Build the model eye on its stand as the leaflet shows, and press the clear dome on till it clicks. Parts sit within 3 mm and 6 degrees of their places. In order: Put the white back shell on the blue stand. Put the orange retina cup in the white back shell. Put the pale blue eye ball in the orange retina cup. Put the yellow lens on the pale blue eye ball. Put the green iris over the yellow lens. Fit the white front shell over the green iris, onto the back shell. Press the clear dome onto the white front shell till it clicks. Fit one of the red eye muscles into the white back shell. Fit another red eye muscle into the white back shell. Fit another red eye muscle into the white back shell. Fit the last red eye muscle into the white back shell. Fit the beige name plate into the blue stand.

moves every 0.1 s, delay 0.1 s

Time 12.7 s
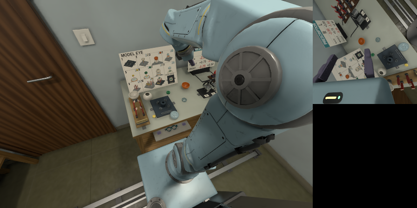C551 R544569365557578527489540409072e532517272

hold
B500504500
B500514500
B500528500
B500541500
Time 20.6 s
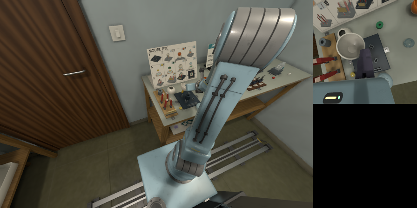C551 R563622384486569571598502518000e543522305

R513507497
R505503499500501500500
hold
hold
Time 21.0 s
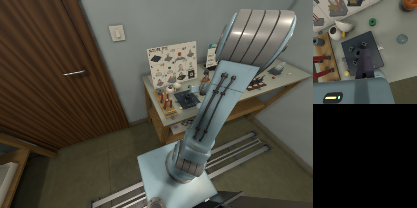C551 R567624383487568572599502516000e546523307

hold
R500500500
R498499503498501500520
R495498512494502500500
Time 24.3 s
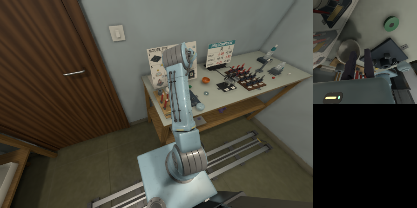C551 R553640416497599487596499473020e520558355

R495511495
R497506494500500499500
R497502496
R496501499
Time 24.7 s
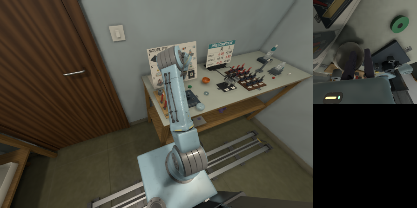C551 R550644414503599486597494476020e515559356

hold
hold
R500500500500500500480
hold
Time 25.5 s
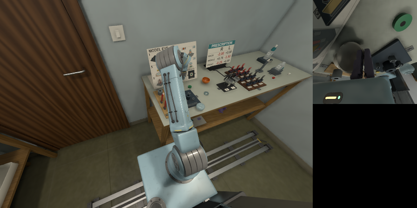C551 R549645414503599486597494476004e514559355

hold
hold
R500489500
R501477499501499500500
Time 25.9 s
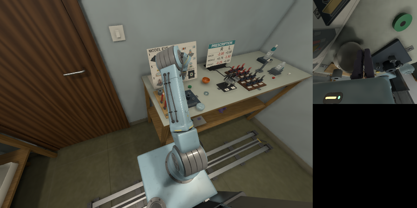C551 R549644414503599485597494476004e514559355

R503471494508496499500
R506471489515492498500
R508473484519489498500
R509478483521488499500
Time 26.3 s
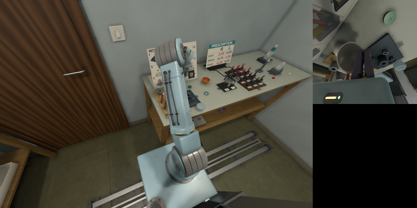C551 R551632411505600502599495484004e513549347

R510482482521488500500
R510486482521488501500
R509490483519489502500e536472462
R508493485516491502500
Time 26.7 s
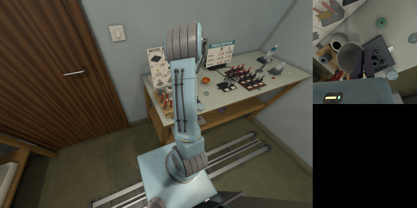C551 R555624402500593537600499502004e524530324

R508494487515491502500
R507496488513492502500
R508497488511493502500
R507498489511493503500
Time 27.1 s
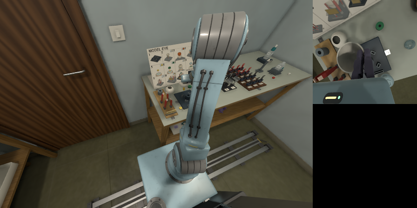C551 R558623397493585553599500512004e534525316

R507498488511493503500
R509499487512492503500
R510500486513491504500
R512501485513492504500
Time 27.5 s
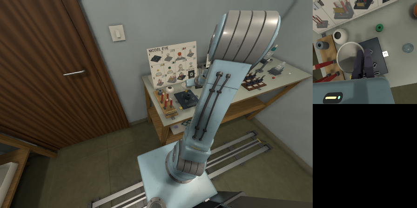C551 R562622390481572567597502525004e545524310

R513504485511494503500
R512506485509495502500
R509505490506497502500
R504502496
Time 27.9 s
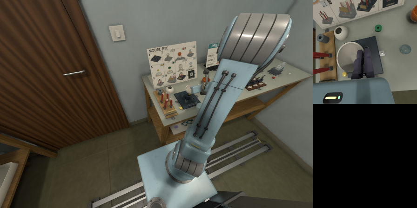C551 R567624385474562574595502532004e549525311

R501500499500499500500
hold
hold
hold
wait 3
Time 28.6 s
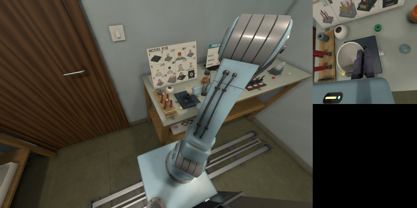C551 R567624384473561575594502533004e551525311

R498506506498500503500
R497513511495500505500
R498519509496500504500
R499520503
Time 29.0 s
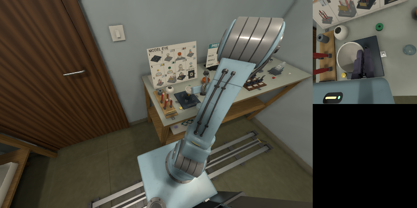C551 R566629387470563572594508533004e553528317

R500516500
R500510500
R500505500
hold
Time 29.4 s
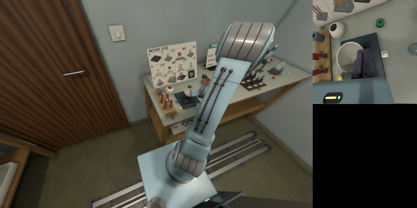C551 R566634387470563572594508533004e555531321

hold
hold
R500500500500500500510
hold
hold
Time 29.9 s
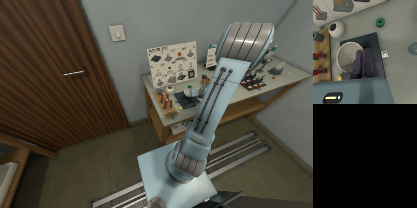C551 R566634387470563572594508533011e555531321

hold
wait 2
R502490501
R506482504500501500500
R518483512500506499500
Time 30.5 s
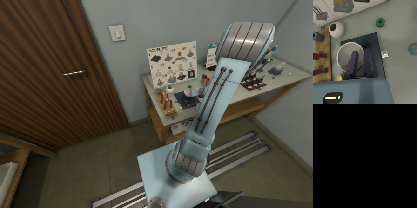C551 R567632387470563572594508533016e554530320

R529490522500512499500
R534496527500516499500
R534499527500518499540
R532501525499518498540
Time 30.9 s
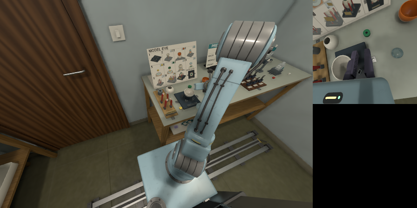C551 R580627397485563576599507514016e554531322

R531501524499519498540e501507512
R530501523500519498540
R530502522500519498537
R529505523499519499500
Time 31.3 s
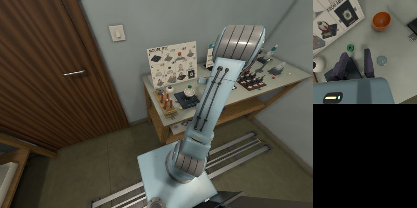C551 R592627407505564577599505490048e554533326

R530507524499519499500
R533510525499518498500
R535513527499518498500
R529513523500513499500
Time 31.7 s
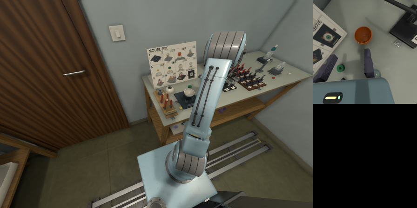C551 R607631419530565570591502459072e553543340

R522510517500508499500
R514505509500504499500
R506503505500502499500
hold
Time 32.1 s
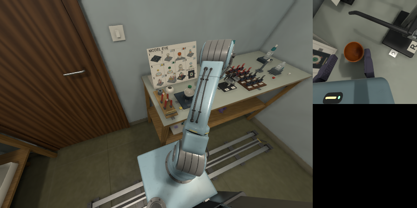C551 R616635425538565566586501449071e554549345

hold
hold
hold
hold
R500510506
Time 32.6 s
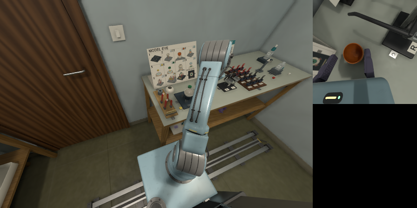C551 R616635425538565566586501449071e554549346

R500519511
R500519510
R500513504
R498507502
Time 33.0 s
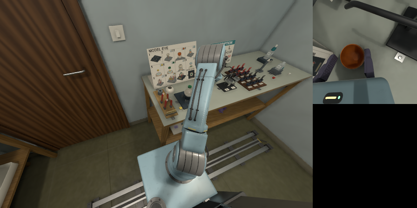C551 R616642429539565566586501449071e554554351

R497503502
hold
hold
R500499500500500500488
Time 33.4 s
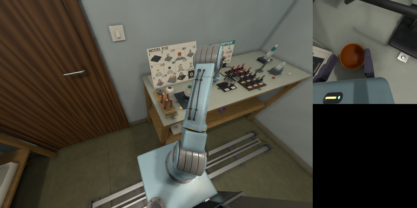C551 R615643429539565566586501449071e553555352

hold
R500500500
hold
hold
